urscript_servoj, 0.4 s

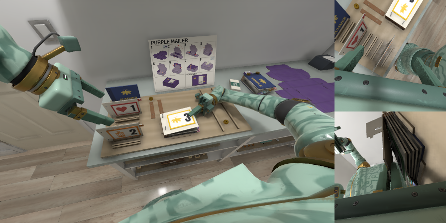R joints 51 57 -66 74 -59 106 -53, 417 -250 73, -26 96 -11, -3 -13 -99, 4. L joints 121 44 -96 121 130 -73 16, 416 68 266, 8 -46 -88, -99 -17 0, 110. Torso joints 296. Base. Head -21 51. Camera 154 -27 505, 58 -22 -78, -36 -93 0
servoj([0.8949, 1.0000, -1.1584, 1.2846, -1.0283, 1.8557, -0.9327]) # right
rq_move(245) # right
servoj([2.1073, 0.7674, -1.6749, 2.1179, 2.2731, -1.2752, 0.2831]) # left
rq_move(0) # left
set_torso([0.296])
set_base([0.000, 0.000, 0.0000])
set_head([-0.3662, 0.8941])

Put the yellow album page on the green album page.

servoj([0.8946, 1.0020, -1.1579, 1.2871, -1.0273, 1.8557, -0.9314]) # right
rq_move(219) # right
set_base([0.000, 0.000, 0.0001])
